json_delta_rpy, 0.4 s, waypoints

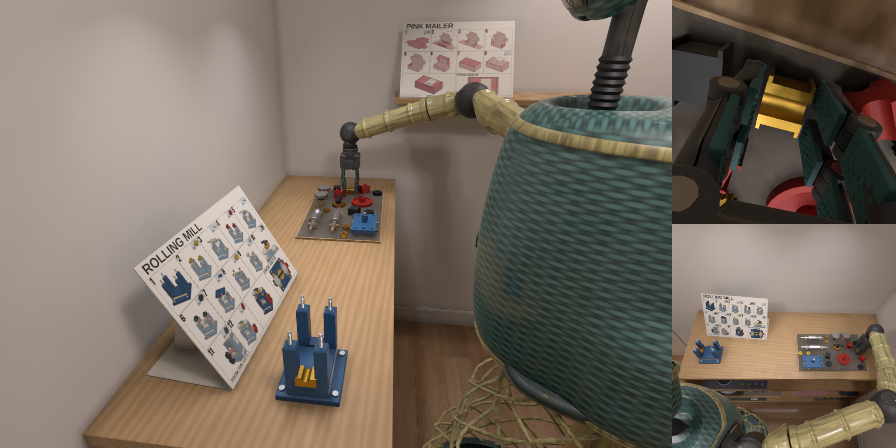R 871 -559 40, 0 0 -100, -89 -45 0, 37. Base. Camera 48 771 624, 50 -75 -44, -83 -56 -1

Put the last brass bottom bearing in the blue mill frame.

{"arm": {"position": {"x": 0.7, "y": -0.1, "z": -2.0}, "grip": 0.18}}
